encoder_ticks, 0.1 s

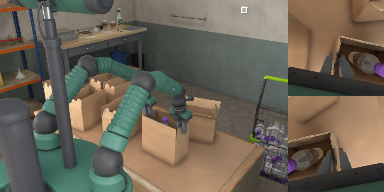R joints -10 42 -3 81 0 43 8, 640 -128 206, 26 0 -97, -1 -100 0, 18. L joints 3 45 21 78 -24 46 24, 643 107 207, 25 0 -97, -1 -100 0, 18. Torso joints 615. Base. Camera -407 -791 978, 68 61 -42, 66 -75 -1
1937,2524,2013,2964,2049,2533,2143,18,2083,2556,2285,2938,1776,2576,2323,18,615,0,0,2048

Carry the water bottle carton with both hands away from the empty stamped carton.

1937,2527,2013,2962,2049,2532,2144,18,2082,2559,2284,2936,1776,2574,2323,18,615,0,0,2048
